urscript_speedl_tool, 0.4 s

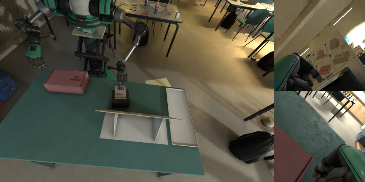R -555 625 645, 2 100 -9, 15 -10 -98, 0, tips 14 43 124, 21 53 126, 4 51 125, -12 51 122, -28 53 109. L -34 699 583, 11 50 -86, -6 86 50, 14, tips 15 -27 124, 15 -67 126, 6 -43 75, -10 -40 66, -21 -39 60. Base. Camera 1557, 10 78 62, 99 -13 0

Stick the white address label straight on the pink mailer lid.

speedl(in_tool([0.000, 0.000, 0.000, 0.00, 0.00, 0.00]), a=5) # right
rq_move(255) # right
set_thumb([0.000, 0.000, 0.000]) # right
set_index([0.000, 0.000, 0.000]) # right
set_middle([0.000, 0.000, 0.000]) # right
set_ring([0.000, 0.000, 0.000]) # right
set_little([0.000, 0.000, 0.000]) # right
speedl(in_tool([-0.001, -0.001, 0.004, 0.00, 0.00, 0.00]), a=5) # left
rq_move(235) # left
set_thumb([0.002, -0.013, 0.000]) # left
set_index([0.002, 0.012, 0.000]) # left
set_middle([0.000, 0.000, 0.000]) # left
set_ring([0.000, 0.000, 0.000]) # left
set_little([0.000, 0.000, 0.000]) # left
set_base([0.000, 0.000, 0.000])
